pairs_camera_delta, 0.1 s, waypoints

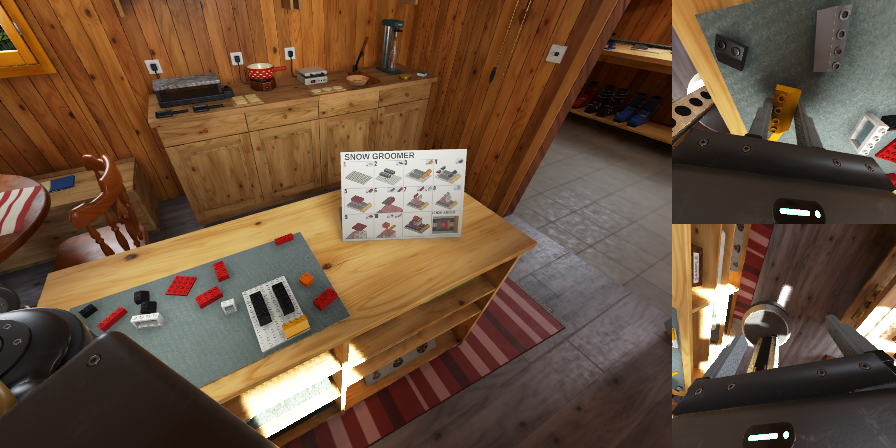R 462 141 307, 0 74 67, 88 31 -35, 110. L -501 335 580, 0 74 67, -8 -67 74, 31. Base. Head 28 42. Camera 691, 0 -74 -67

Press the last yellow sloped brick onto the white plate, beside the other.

R: position x=+1 y=+0 z=+0 rotation rx=+0.0 ry=+0.0 rz=+0.0 | L: position x=+130 y=-33 z=+26 rotation rx=+0.1 ry=+43.1 rz=+38.9 grip=-10 | base forward=+0 left=+0 turn_left=+0.0 | head pan=-0.1 tilt=+0.0
